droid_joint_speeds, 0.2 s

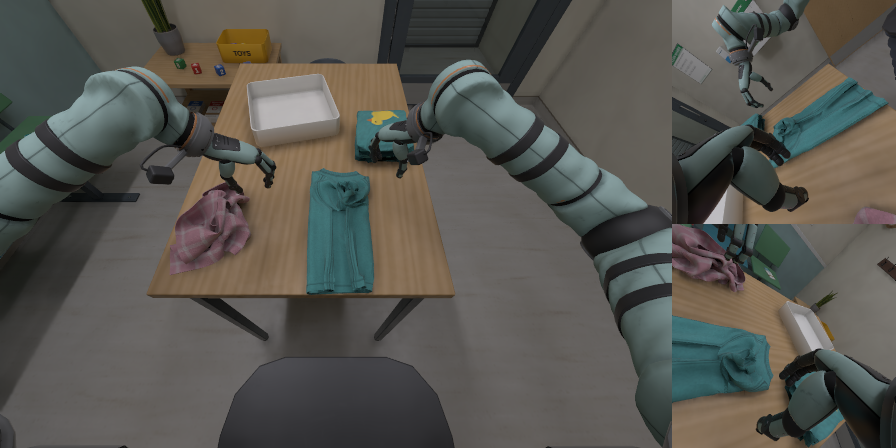R joints 63 46 -37 106 88 -96 47, 539 -106 943, -1 -6 -100, 76 65 -5, 51, tips 13 8 105, 18 71 105, 4 72 105. L joints 56 62 -34 113 114 -84 9, 475 159 954, 0 1 -100, -34 94 0, 40, tips 13 -13 104, 18 -66 105, 3 -66 105. Torso joints 210. Base. Head 0 48. Camera 157 1 1318, 54 0 -84, 0 -100 0

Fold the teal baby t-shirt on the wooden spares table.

[0.12, -0.30, -0.28, -0.04, -0.50, -0.11, 0.89, 0.36, 0.000, 0.000, 0.000, 0.000, 0.000, 0.000, 0.000, 0.000, 0.000, 0.00, 0.00, 0.00, 0.00, 0.00, 0.00, -0.01, 0.50, 0.000, 0.000, 0.000, 0.000, 0.000, 0.000, 0.000, 0.000, 0.000, 0.000, 0.000, 0.000, 0.00, 0.00, 0.00]
